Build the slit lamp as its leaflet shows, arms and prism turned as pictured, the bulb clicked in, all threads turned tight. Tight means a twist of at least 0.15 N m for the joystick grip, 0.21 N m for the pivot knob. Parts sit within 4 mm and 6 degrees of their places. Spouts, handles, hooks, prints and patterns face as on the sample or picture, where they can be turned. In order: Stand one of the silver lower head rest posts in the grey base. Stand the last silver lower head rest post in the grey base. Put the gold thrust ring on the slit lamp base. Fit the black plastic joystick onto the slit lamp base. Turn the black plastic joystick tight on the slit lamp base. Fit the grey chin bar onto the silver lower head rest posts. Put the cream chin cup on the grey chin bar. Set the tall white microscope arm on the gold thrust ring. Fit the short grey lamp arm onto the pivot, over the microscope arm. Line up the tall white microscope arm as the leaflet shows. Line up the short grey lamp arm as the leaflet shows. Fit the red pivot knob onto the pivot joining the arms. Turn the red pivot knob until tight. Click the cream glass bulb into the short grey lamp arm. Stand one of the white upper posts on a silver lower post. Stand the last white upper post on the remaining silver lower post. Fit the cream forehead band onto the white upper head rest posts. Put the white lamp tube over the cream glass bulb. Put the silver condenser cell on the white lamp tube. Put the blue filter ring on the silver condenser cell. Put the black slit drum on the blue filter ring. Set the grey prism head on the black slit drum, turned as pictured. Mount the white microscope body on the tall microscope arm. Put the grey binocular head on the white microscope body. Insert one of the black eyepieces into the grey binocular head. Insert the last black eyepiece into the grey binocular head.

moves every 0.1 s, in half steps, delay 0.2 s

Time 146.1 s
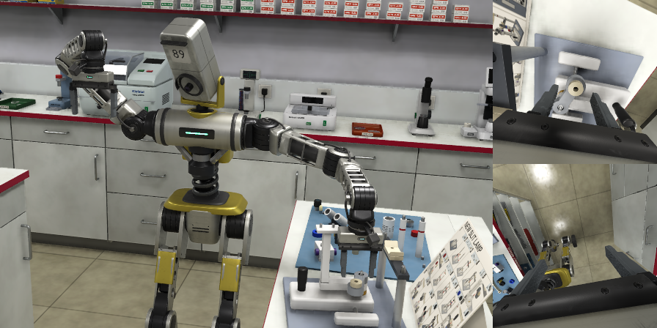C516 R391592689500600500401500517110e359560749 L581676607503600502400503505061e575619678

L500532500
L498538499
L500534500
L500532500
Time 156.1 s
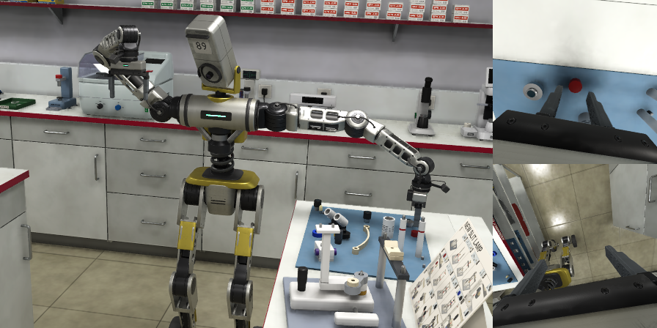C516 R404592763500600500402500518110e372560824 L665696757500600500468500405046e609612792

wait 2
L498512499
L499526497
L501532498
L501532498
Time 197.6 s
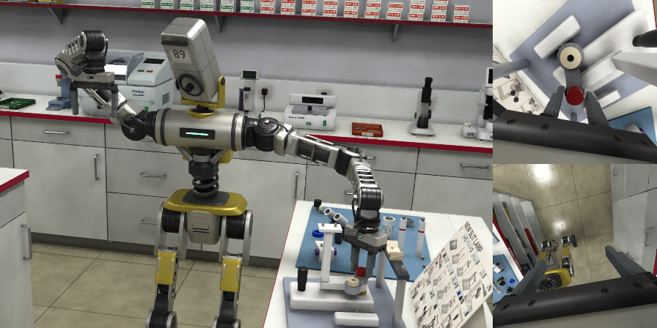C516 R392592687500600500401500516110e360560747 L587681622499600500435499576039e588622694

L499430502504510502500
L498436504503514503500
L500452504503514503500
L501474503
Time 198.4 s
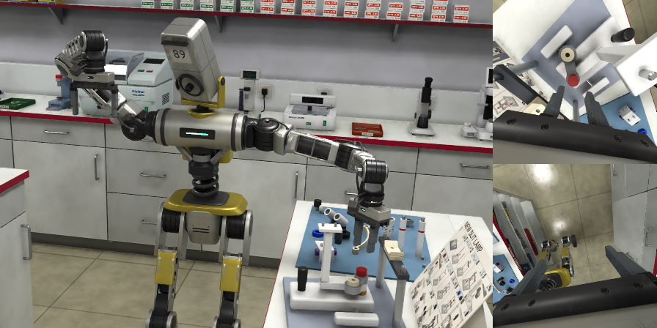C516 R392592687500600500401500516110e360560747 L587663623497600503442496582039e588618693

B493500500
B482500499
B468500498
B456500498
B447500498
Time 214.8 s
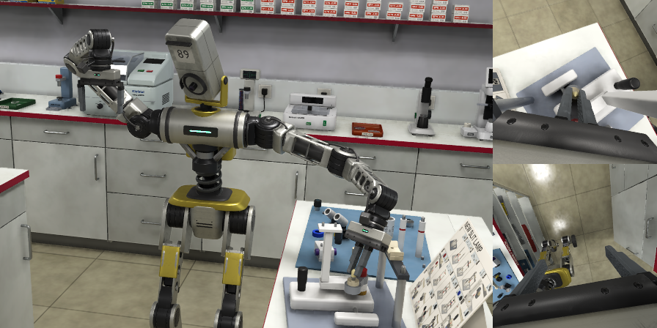C516 R394592703500600500401500517110e362560763 L579676608465587465431501572012e582624697

L499506502
hold
hold
L498514499502500501500
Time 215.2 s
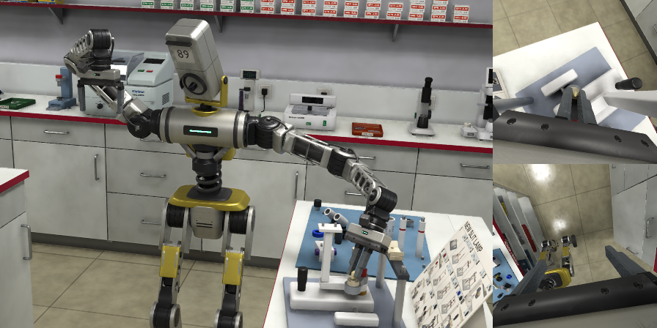C516 R394592703500600500401500517110e362560763 L579676608465587464430501572012e583625698

L496520498504500502500
L496528498
L495534496
L493540495
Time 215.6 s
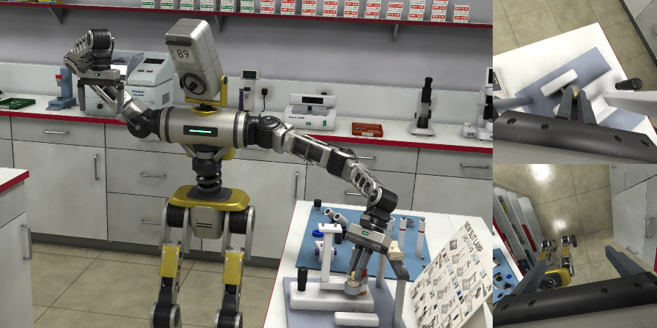C516 R393592703500600500401500517110e362560763 L579677608464586464430500572012e582625697

hold
L496530498
L497516501
L499508502
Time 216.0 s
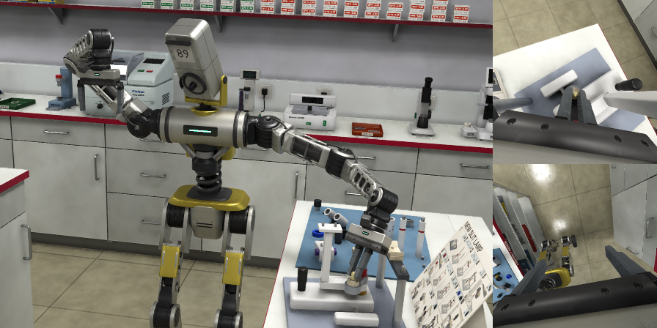C516 R393592703500600500401500517110e362561763 L579677608463586464430500571012e582625697

L499502502
L499498502
L499494502
hold
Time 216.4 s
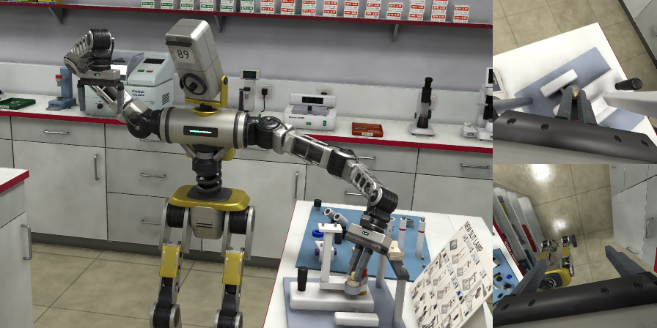C516 R394592702500600500401500517110e362561763 L579677608464587465430500572012e582625697

L499494502502500501500
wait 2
L499496502500500500500
L499500502500500500511
hold
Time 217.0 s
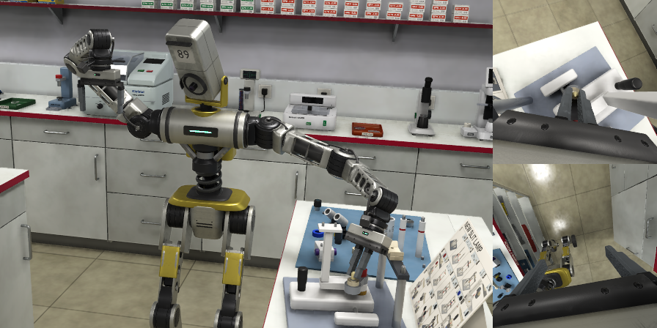C516 R394592702500600500401500517110e362560763 L579677608464587466430500572011e582625697

hold
L502502501
hold
hold
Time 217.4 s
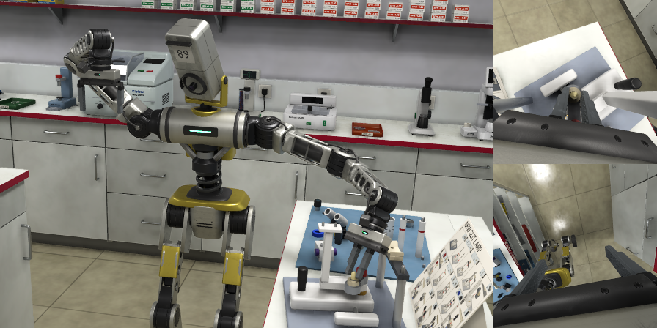C516 R394592703500600500401500517110e362560763 L579677608464587466430500572022e582625697

hold
L509478508
L520454519
L532436533498494499500
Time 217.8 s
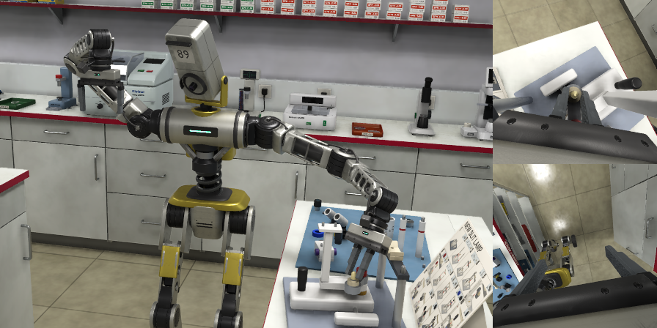C516 R394592702500600500401500517110e362560763 L579675608464587466430499572022e583624698

L536430544496490498500
L541432561496486500500
L543442573496482500514
L545452582496480500500
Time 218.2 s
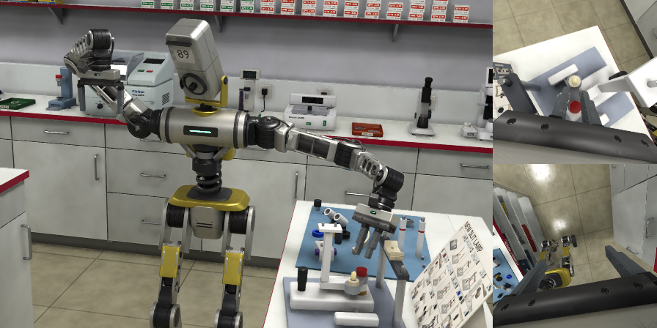C516 R394592702500600500401500517110e362560763 L587661618467586461426502567022e591618710

L545460587496482500500
L548468590495482502500
L549480593497482503500
L549490593497482501500e504462597
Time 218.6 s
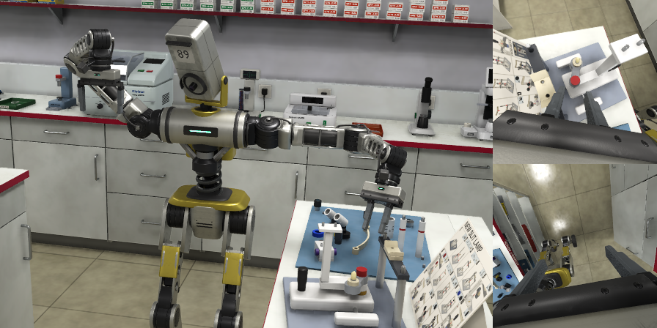C516 R394592703500600500401500517110e362560763 L597652636473584454417504555036e599609733

L552498592497482501500e497472594
L554506593499482502500e491478587
L553514595501482503500e486482583
L552518592502484501500
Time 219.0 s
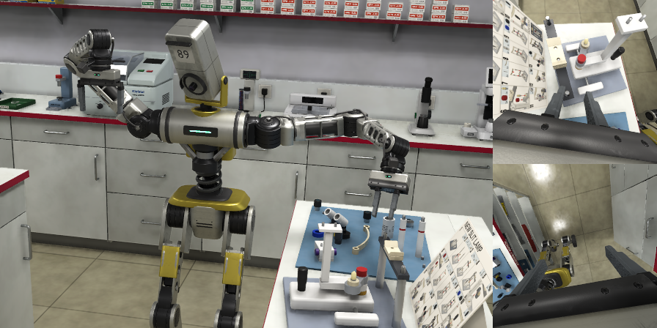C516 R394592703500600500401500517110e362560763 L608651656479583449410504543036e598602753

L552518592502484501500
L554516593502482501500
L553514595502482501500
L553512595504484502500
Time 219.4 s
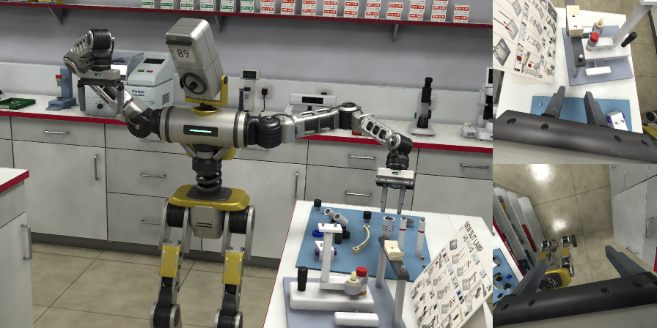C516 R394592703500600500401500517110e362560763 L620655676485584447405503531036e594599769

L553512595506484502500
L553512595506482502500
L551514594504482500500e478508541
L545518582504484500500
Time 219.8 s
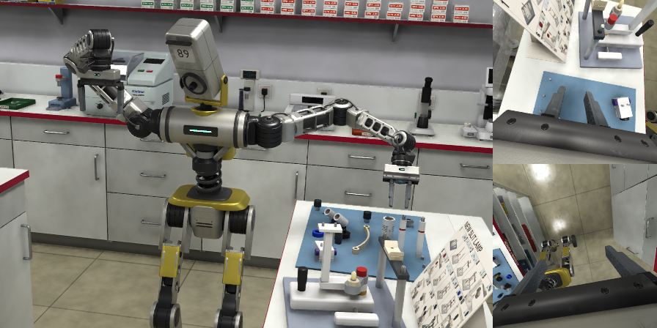C516 R394592702500600500401500517110e362560763 L631657696491585448402501519036e590599779

L538524569504486500500
L528532547504490502500
L516538529504492502500
L508528512
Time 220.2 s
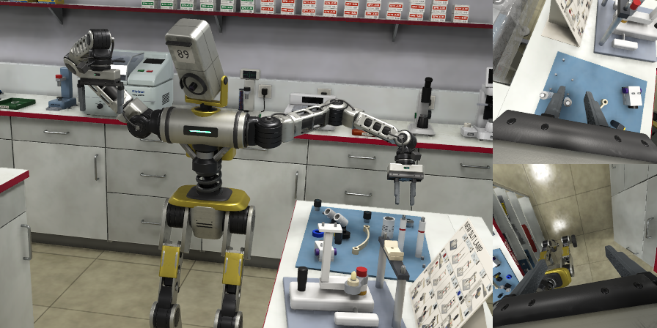C516 R394592703500600500401500517110e362560763 L639663711496586449400500509036e587601784

L503514503
L500506500
hold
hold
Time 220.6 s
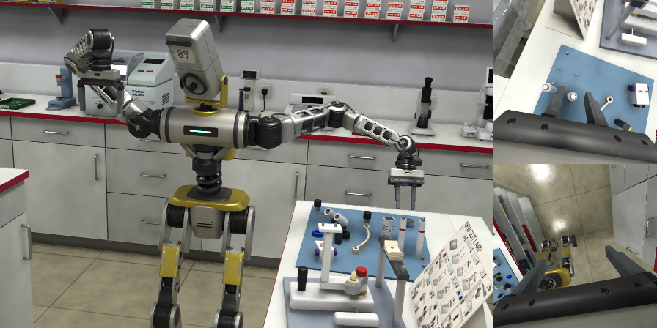C516 R394592703500600500401500517110e362560763 L640667713496587450400500507036e587603784

hold
L499518497
L499536497
L500546500
L500548500
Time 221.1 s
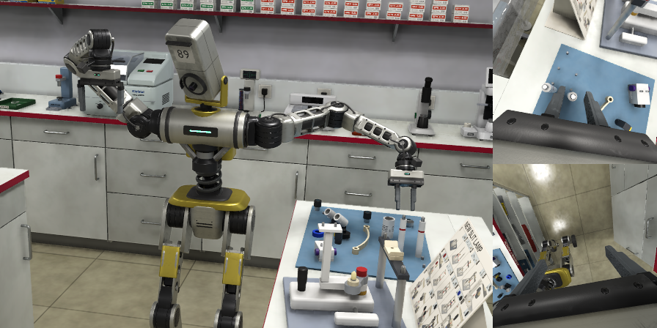C516 R394592703500600500401500517110e362560763 L640669713496587450400500507036e588604784

L500544500
L500538500
L500536500
L499532502
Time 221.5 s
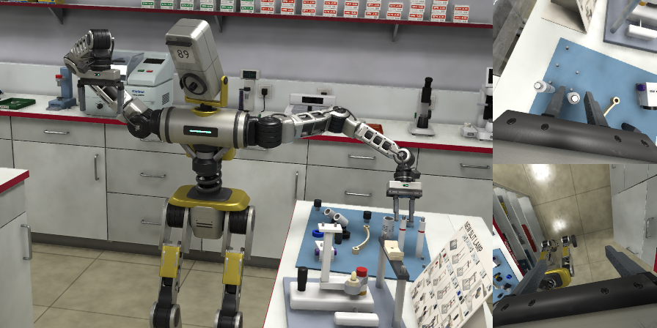C516 R394592703500600500401500517110e362560763 L640679713496587450400500507036e589608783

L500520500
hold
hold
L499500502500500500463
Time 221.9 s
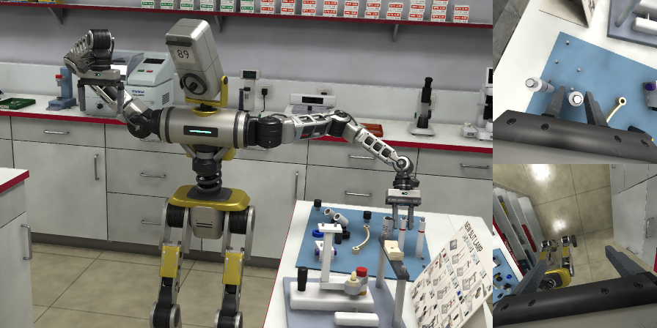C516 R394592703500600500401500517110e362560763 L640684713496587450400500507036e589610782

hold
L500500500
hold
hold
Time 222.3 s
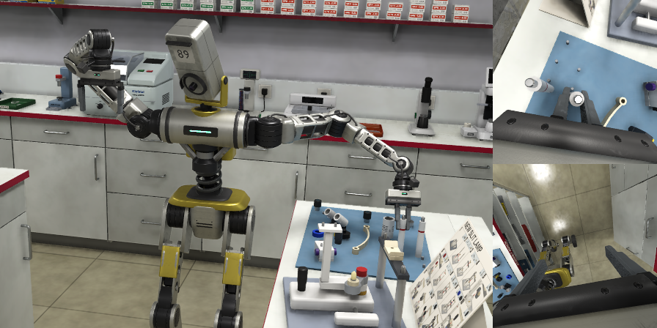C516 R394592703500600500401500517110e362560763 L640684713496587450400500507020e589610782

hold
L500486500
L500468500
L496448494e495478507
L492434483e492472508
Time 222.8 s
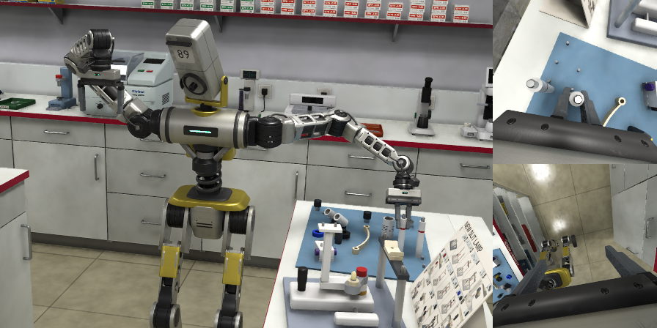C516 R394592702500600500401500517110e362560763 L640681713496587450400500507020e589609782

L486424468501498498500e496462500
L478420454
L472422443498498499500
L470426437498498499500
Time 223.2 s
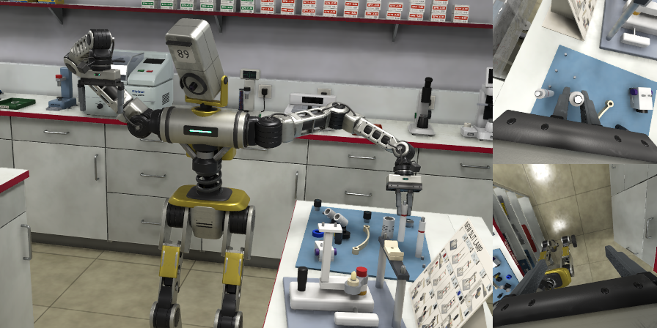C516 R394592703500600500401500517110e362561763 L637666706498587451400501506020e588601782

L468432432
L465436429500498500500
L463444423
L463450419500498500500
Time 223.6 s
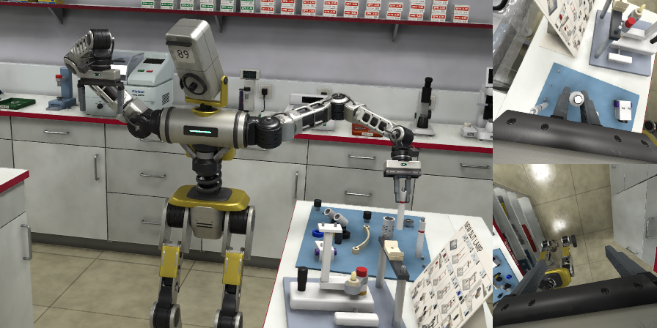C516 R394592703500600500401500517110e362560763 L630651692499587450400501505020e589592777

L462456416497498501500
L460458415497498501500
L459460417e517492446
L459462417500498500500e516498442
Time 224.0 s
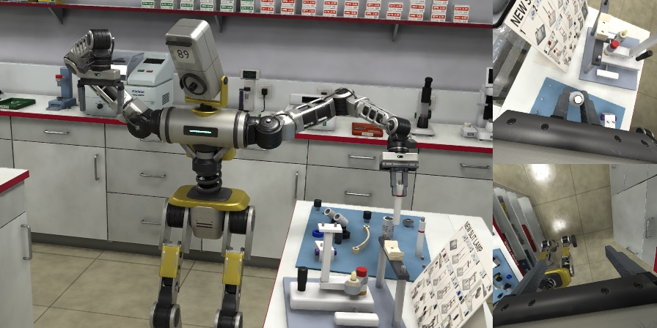C516 R394592703500600500401500517110e362560763 L622641675499587450400501503020e591587767

L460464415
L461468418499498502500
L467478429
L473490445
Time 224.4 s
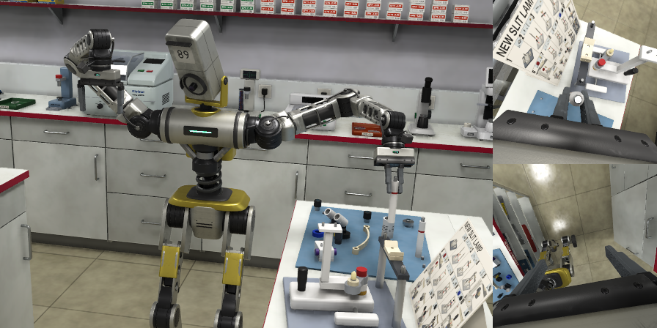C516 R394592702500600500401500517110e362561763 L613634657499587450400500502020e595587754

L482506462
L489518476
L495520487
L497512497
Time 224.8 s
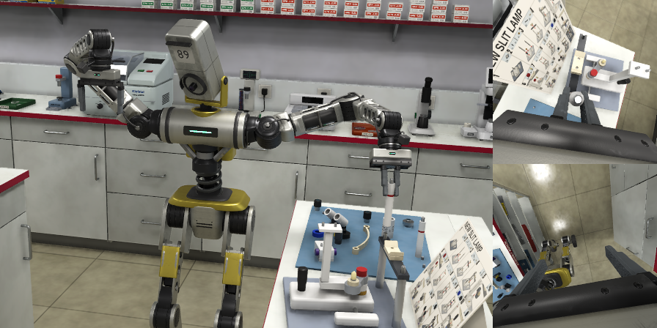C516 R394592702500600500401500517110e362561763 L609634648499587450400500501020e596589746

hold
L500502500
hold
hold
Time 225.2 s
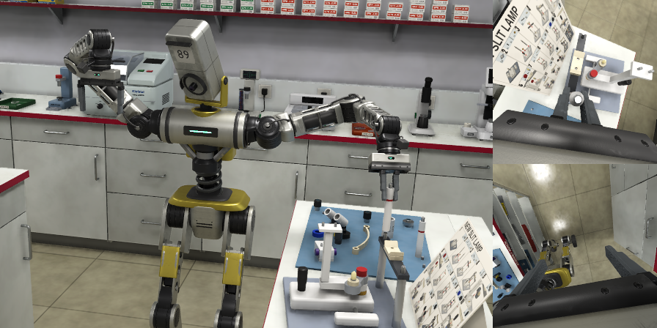C516 R394592703500600500401500517110e362561763 L608636647499587450400500502020e596590746

hold
L499500502
L499502502
L499502502499500502500
hold
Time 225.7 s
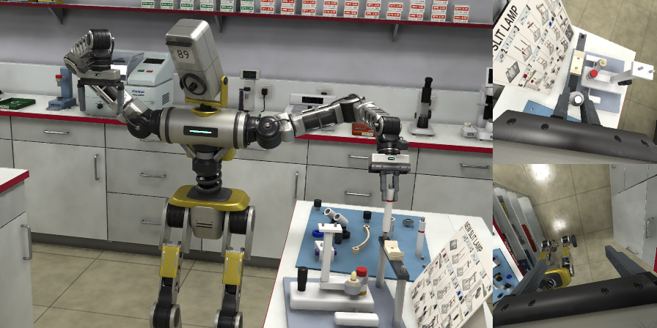C516 R394592702500600500401500517110e362561763 L608637647499587450400500502020e596590746

L500504500
L500506500
L500508500
L500508500
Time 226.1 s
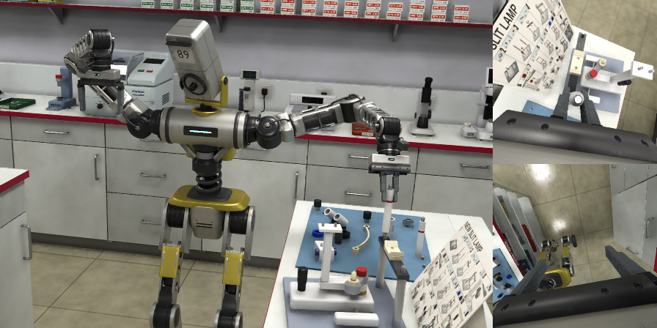C516 R394592703500600500401500517110e362561763 L608637647498586450400499502020e596590746

L500510500
L500510500
hold
hold
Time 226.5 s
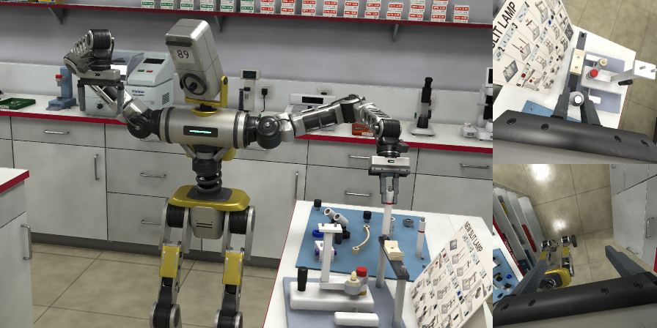C516 R394592703500600500401500517110e362561763 L608639647499586449400499502020e596590746

L500516500
L500524500
L500526500
L500528500
L499530497
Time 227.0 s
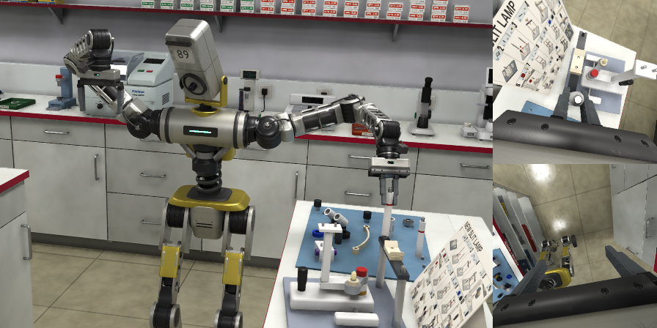C516 R393592703500600500401500517110e362561763 L608640647499586449400499501020e596590746

L499530497
L500530496
L500532496
L500530496
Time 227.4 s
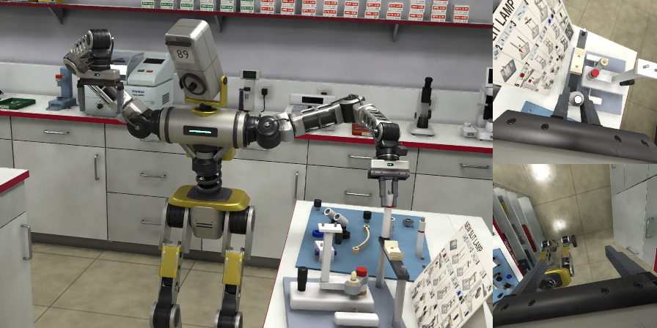C516 R393592703500600500401500517110e362561763 L608641647499586449400500501020e596590746

L499526497
L498518499
L499510502
L499508502
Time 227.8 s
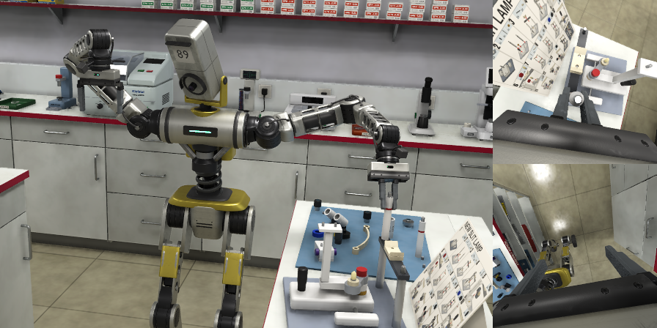C516 R393592703500600500401500517110e362561763 L608643647499586449400500501020e597591746

L499504502504500502510
hold
hold
hold
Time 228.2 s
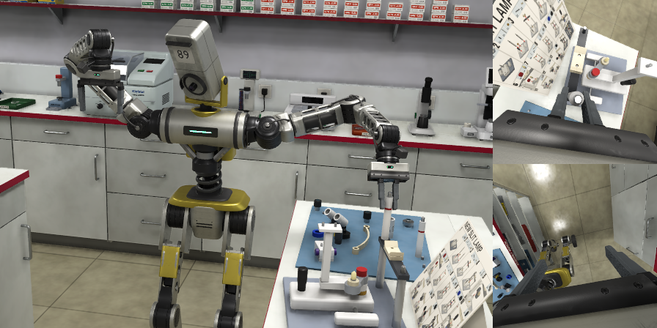C516 R394592703500600500401500517110e362561763 L608643647499587450400499501030e596591746

hold
hold
L500474500
L502446501501500498500
L505428504500496496500
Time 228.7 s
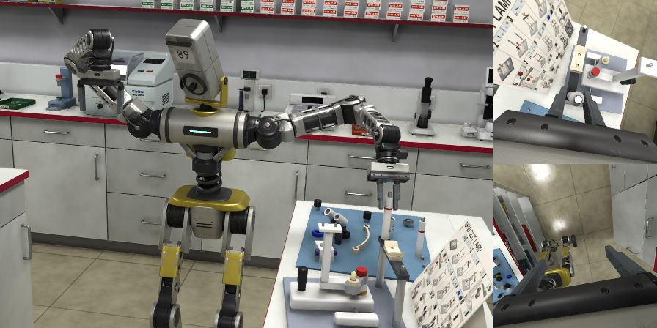C516 R394592702500600500401500517110e362561763 L608641647498587450400499501030e596590746

L509424508501490494500
L522430525500484489500
L537440542500478485500
L550450561497472481500e479462554
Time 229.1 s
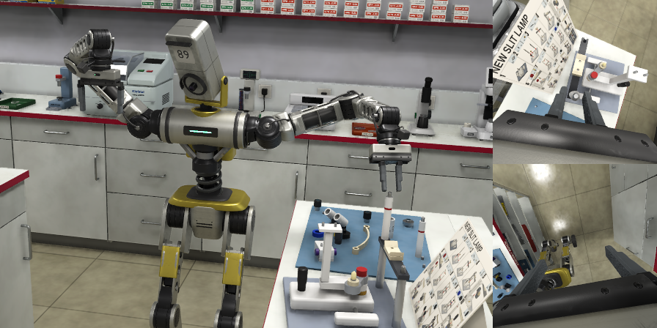C516 R394592702500600500401500517110e362561763 L611626650506587451400504495030e595585748

L560458573495468481507
L568468581494468482500
L570480585494470484500
L572496585493470486500
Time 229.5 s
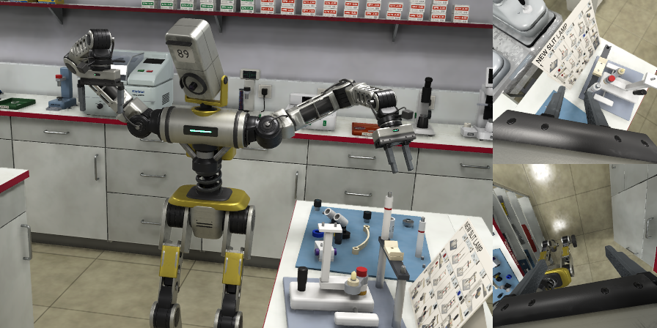C516 R394592703500600500401500517110e362560763 L623617664529583452405517473037e589577760

L570510585490470487500
L568526581489472489500e486524559
L563542577490474493500e492536553
L556558572488474497500e492530544
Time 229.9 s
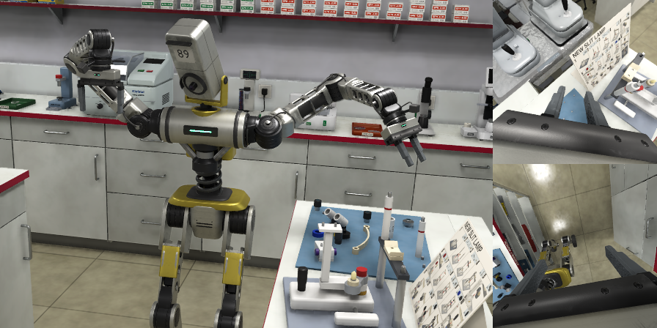C516 R394592703500600500401500517110e362560763 L638618682546576454415523452037e584578774

L550568567488474497500e489520537
L543576562487476501500
L537584557488478503500
L534588554489478506500
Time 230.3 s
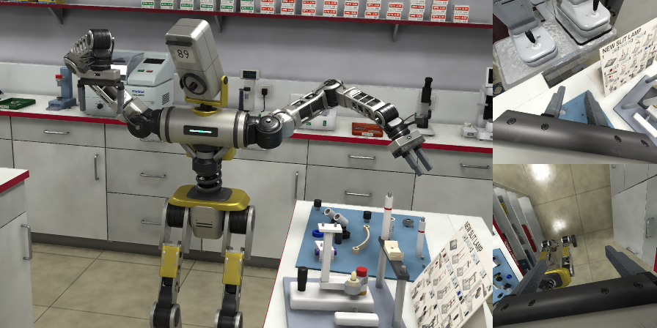C516 R394592703500600500401500517110e362561763 L649632697555571457426518435037e582584782

L530592548488478508500
L525594539487478510500
L519594532487480510500
L513580521490484509500
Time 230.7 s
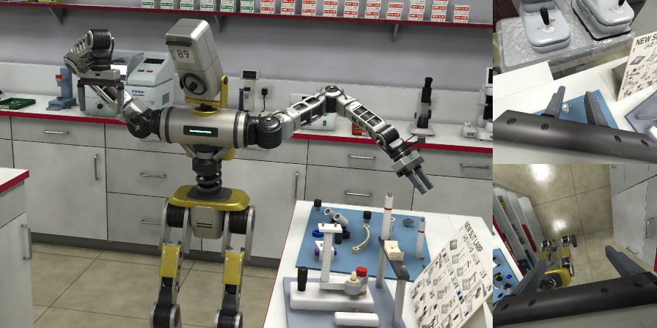C516 R394592703500600500401500517110e362560763 L656652707558570459437508423037e583591785

L506562511493490506500
L501536503497494503500
L499516502
L500506500
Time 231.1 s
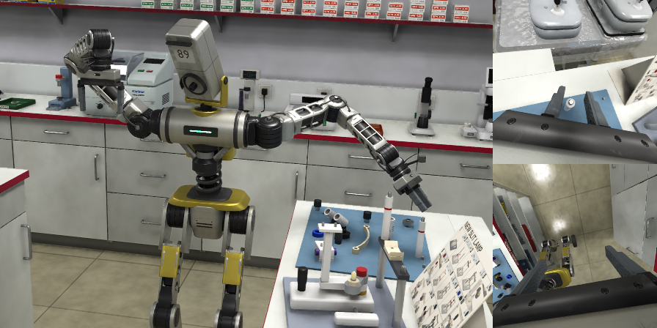C516 R394592703500600500401500517110e362560763 L657665710558571460444500417037e586598785

hold
hold
L500500500
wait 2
L500520500
L500540500
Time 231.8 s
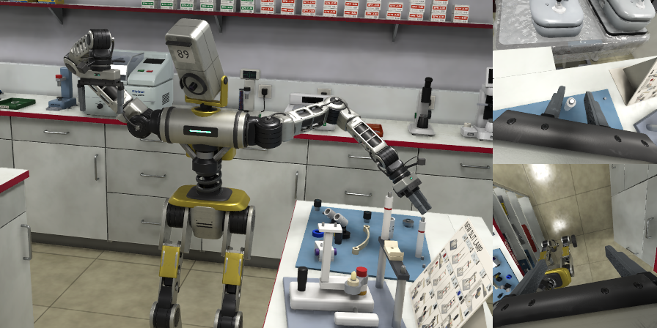C516 R394592703500600500401500517110e362560763 L657666710559571460444500417037e586599785

L500552500
L500554500
L499554502
L499552502
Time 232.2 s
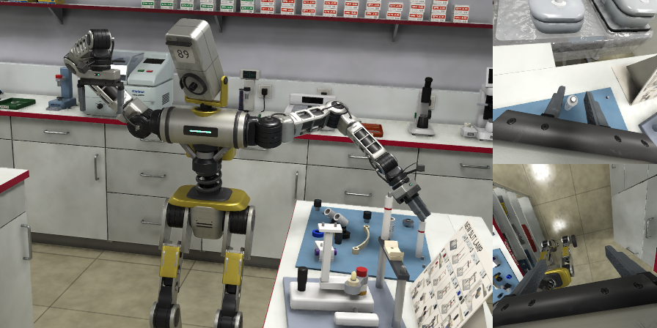C516 R394592703500600500401500517110e362560763 L657675710559571461444500417037e587606785

L500546500
L500542500
L500538500
L500534500
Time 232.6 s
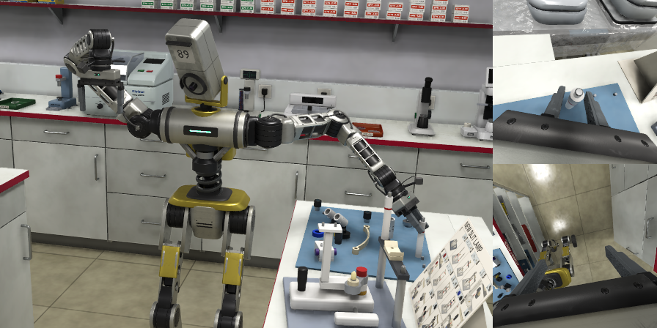C516 R394592703500600500401500517110e362560763 L657685710559571460444500417037e588613784

L500522500
hold
hold
L500498500500500500463
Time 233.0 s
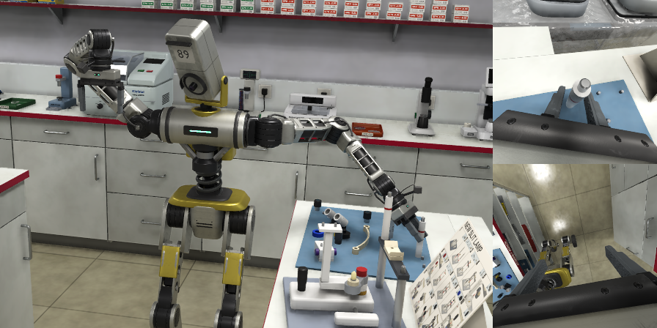C516 R394592702500600500401500517110e362560763 L657691710559571460444500417037e588617783

hold
L500500500
hold
hold
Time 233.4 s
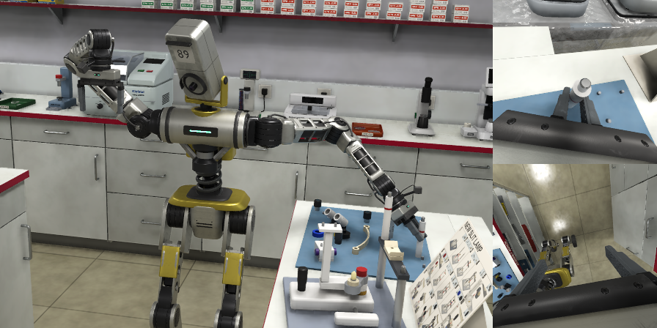C516 R394592703500600500401500517110e362560763 L657691710559571460444500417020e588617783

hold
L500486500
L499468497
L494450482
Re500500500 L490438463e507462488
L488430442
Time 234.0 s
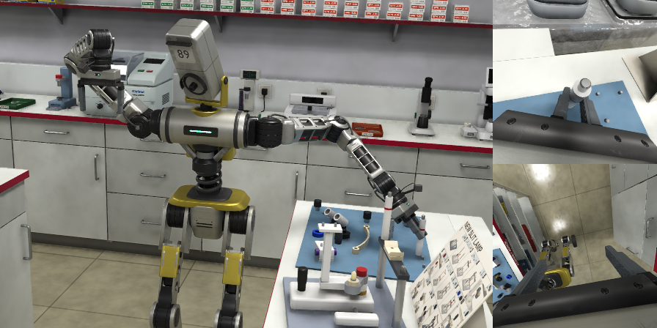C516 R394592703500600500401500517110e362560763 L657687710559571461444500417020e588613783

L484426430
L483426423498498499500
L483426423
L482428420498500499500
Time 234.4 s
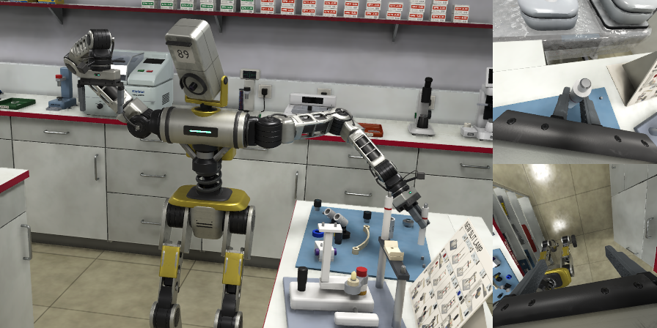C516 R394592702500600500401500517110e362560763 L654672697559571461444500417020e591607778

L481430418497500501500
L482432416
L482436414
L479440411e520512432
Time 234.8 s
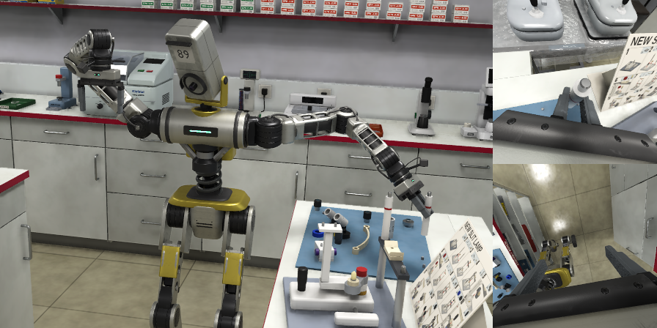C516 R394592703500600500401500517110e362560763 L650657680559571460445499417020e596605767

L478446408498498499500
L479450406
L478458404
L475466400
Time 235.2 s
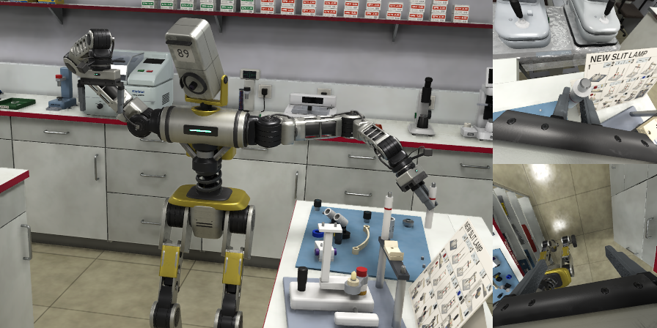C516 R394592703500600500401500517110e362560763 L646644661559570460445498416020e599607751

L473474399501498498500
L470480398
L465484398
L457488401
